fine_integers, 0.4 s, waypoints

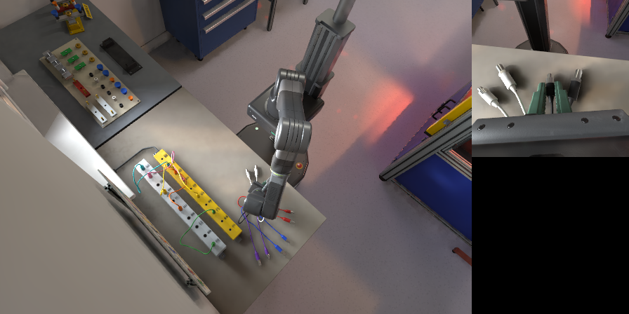R 366 204 16, -69 -16 -71, -23 97 0, 14. Base. Camera 808 355 1302, -31 -25 -92, -71 71 5
36583,20450,1615,2688,-23447,1119,1385,0,0,0

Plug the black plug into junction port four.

36587,20422,2046,2682,-23446,1120,0,-6,10,1
